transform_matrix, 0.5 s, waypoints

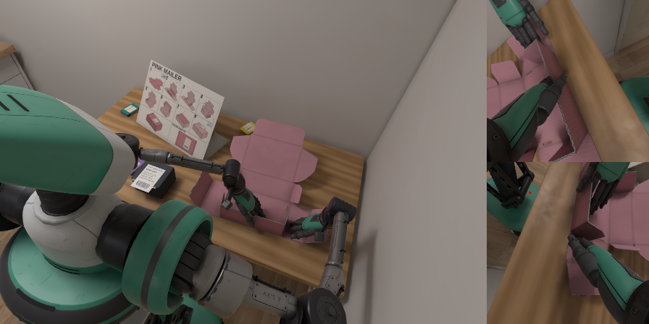R 372 -489 32, -12 -38 -92, 30 87 -40, 30, tips 55 104 74, 27 144 97, -6 155 99, -18 145 97, -39 121 88. L 373 -192 27, -7 38 -92, -20 90 39, 31, tips 53 -105 74, 26 -143 97, 2 -159 94, -17 -145 97, -40 -123 85. Base. Camera -160 -376 937, 64 20 -74, 37 -93 6
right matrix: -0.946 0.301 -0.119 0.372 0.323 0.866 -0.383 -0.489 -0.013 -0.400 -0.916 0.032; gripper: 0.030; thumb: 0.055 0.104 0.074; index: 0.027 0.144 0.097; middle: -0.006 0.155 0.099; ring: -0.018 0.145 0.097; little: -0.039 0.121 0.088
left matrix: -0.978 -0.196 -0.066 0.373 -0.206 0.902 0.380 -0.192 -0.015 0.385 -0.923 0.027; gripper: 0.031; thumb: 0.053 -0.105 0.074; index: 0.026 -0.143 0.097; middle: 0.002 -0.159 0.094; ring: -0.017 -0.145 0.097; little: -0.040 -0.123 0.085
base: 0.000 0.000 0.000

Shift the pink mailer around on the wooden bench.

right matrix: -0.904 0.381 -0.195 0.333 0.428 0.815 -0.391 -0.466 0.010 -0.437 -0.900 0.027; gripper: 0.029; index: 0.027 0.143 0.097; middle: 0.012 0.149 0.105; ring: -0.017 0.144 0.098; little: -0.039 0.123 0.085
left matrix: -0.997 -0.068 -0.036 0.377 -0.077 0.896 0.437 -0.166 0.003 0.439 -0.899 0.020; gripper: 0.017; thumb: 0.056 -0.104 0.074; index: 0.027 -0.143 0.097; middle: 0.011 -0.140 0.115; ring: -0.017 -0.145 0.098
base: -0.001 0.000 0.000
